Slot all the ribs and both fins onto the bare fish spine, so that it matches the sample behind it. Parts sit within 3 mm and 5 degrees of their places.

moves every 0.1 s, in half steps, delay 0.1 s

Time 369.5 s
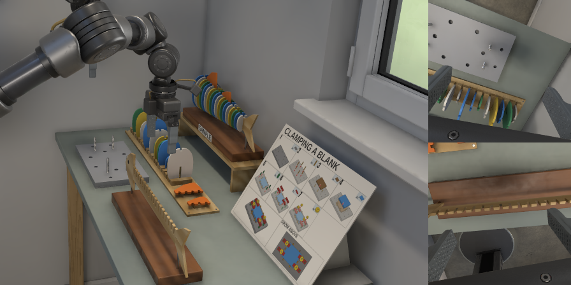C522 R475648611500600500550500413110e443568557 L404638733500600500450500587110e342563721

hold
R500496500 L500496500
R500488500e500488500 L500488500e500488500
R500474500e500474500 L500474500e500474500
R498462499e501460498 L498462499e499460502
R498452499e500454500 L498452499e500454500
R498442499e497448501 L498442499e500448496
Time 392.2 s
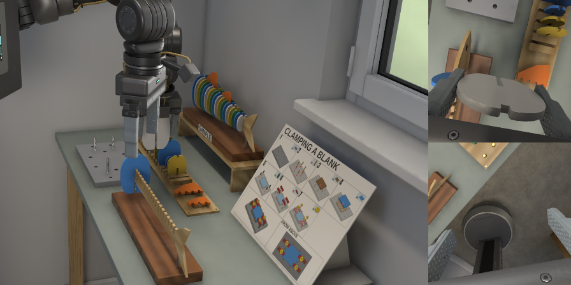C522 R474603499500600500481500402110e415523479 L466658652490596526593499537082e460556682

L459488429
L472500453
L483508472
hold
L497506496
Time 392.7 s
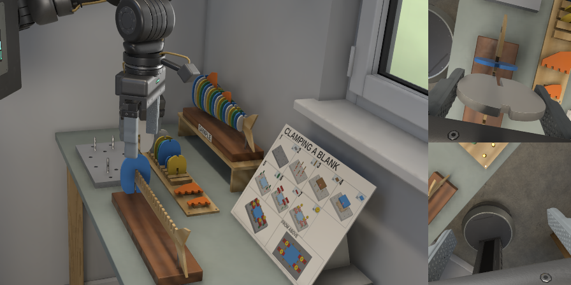C522 R474603498500600500481500402110e415523479 L458655637490596526593500537082e464554670

hold
hold
hold
L500510500
L500526500
L500552500
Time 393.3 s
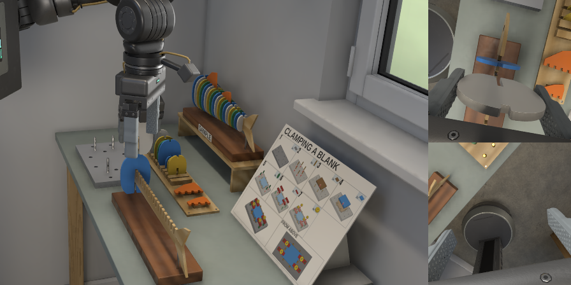C522 R474603498500600500481500402110e415523479 L457656637490596525593500537082e464556669

L502570501
L502576501e511556483
L500574500500498500500
L500570500
L498568499
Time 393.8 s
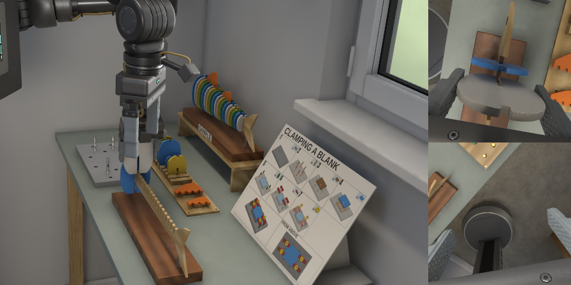C522 R474603498500600500481500402110e415523479 L458672637489596526593500537082e466567666

L500558500
L500550500
L500536500
L500526500
L500514500
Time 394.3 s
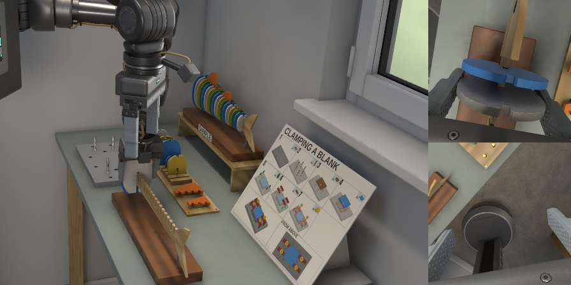C522 R474603498500600500481500402110e415523479 L457686637489596526593500538082e467578664

hold
hold
L500502500500500500517
hold
hold
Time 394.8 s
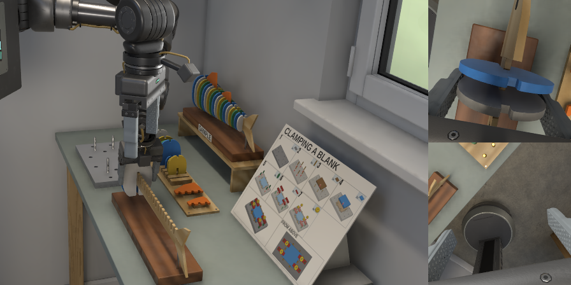C522 R474603498500600500481500402110e415523479 L457687637490596525593500538091e467580664

hold
L498496499
L498484499
L500470500
L500442500e500450509
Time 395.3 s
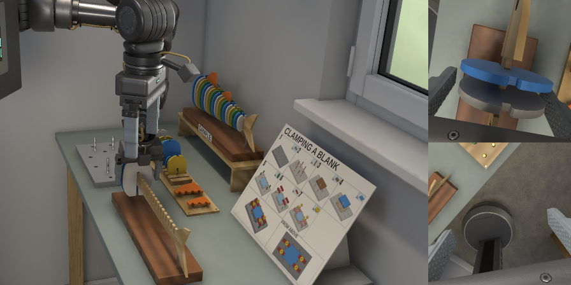C522 R474603498500600500481500402110e415523479 L457686637490596526593500538099e467579664

L500420500e497430510
L498410508
L498418521
L497440547
L496468576
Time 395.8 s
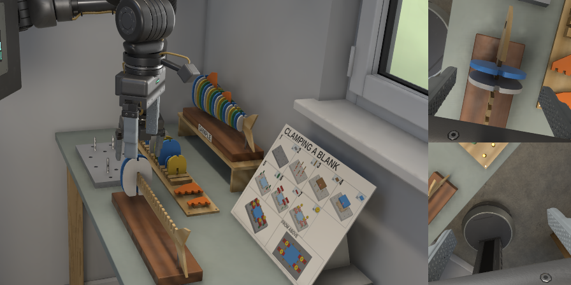C522 R474603498500600500481500402110e415523479 L457669638490596525593500538099e466565668

L495492602
L495504615
L495512620e455504602
L494514617e449506600
L495512615e442502601
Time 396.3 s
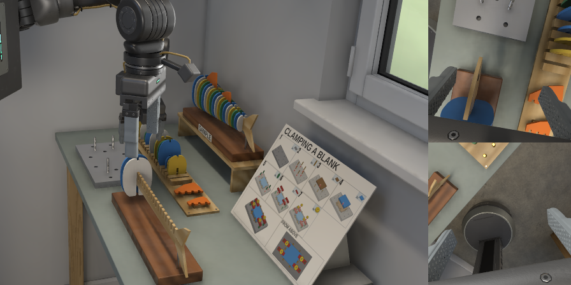C522 R474603499500600500481500402110e415523479 L456667664489596525593500538099e457563691

L494512617
L493512619
L493514619
L496512618e418526587
L494512617e419530576
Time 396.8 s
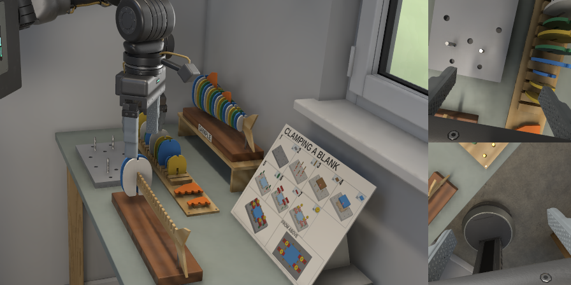C522 R474603498500600500481500402110e415522479 L455669690489596525593500538099e441565714

L494512617e418530569
L494512617e420532559
L493512619
L494512617
L497510616
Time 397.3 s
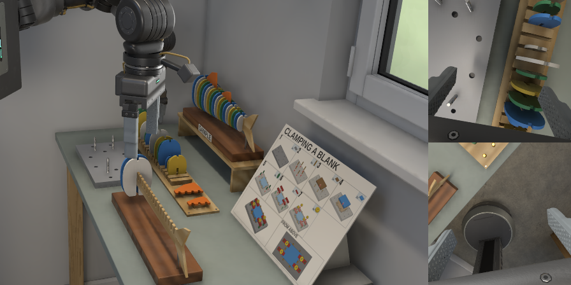C522 R474603498500600500481500402110e415523479 L453673718489596525593501538099e421572731

Re502500501 L497512616e448524526
L497512616e454522518
L494512617
L496512614
L497510607
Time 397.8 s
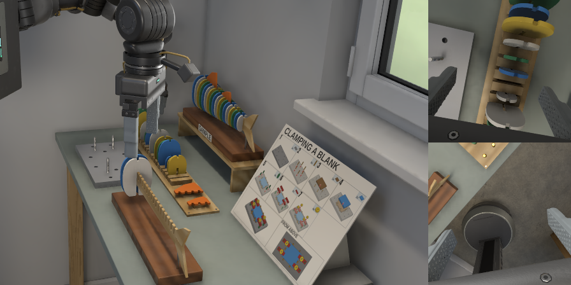C522 R474603498500600500481500402110e415523479 L452675747489596525593501538099e409577737

L499510593
L502506574
L501504552
L500502531
hold
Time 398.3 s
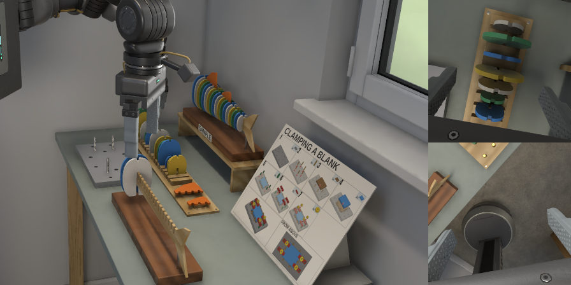C522 R474603499500600500481500402110e415523479 L451678769489596525593500538099e408578737

L500500504
hold
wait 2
L501512498
L500528500
L500554500e521526488
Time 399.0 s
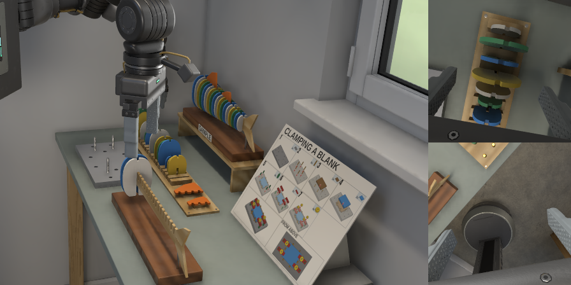C522 R474603498500600500481500402110e415523479 L451678770490596526593500538099e409579737

L500572500
L498580499
L501568498
L499548497500500500500
L498530499
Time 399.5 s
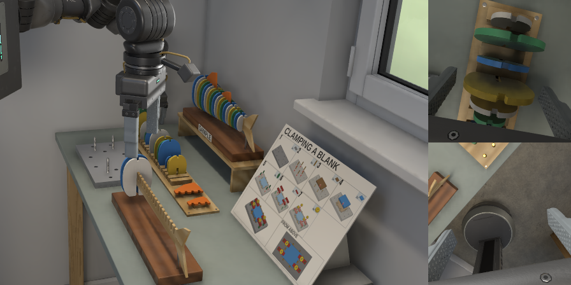C522 R474603499500600500481500402110e415523479 L451694770489596526593500538099e416586733

hold
L500504500
hold
L500500500500500500474
hold
hold
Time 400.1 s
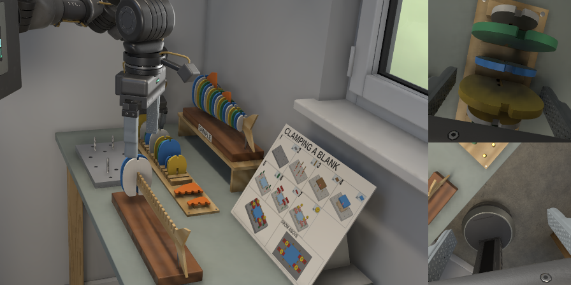C522 R474603499500600500481500402110e415523479 L451698770489596526593500538099e418589731

hold
hold
hold
L500492500
L500478500500500500493
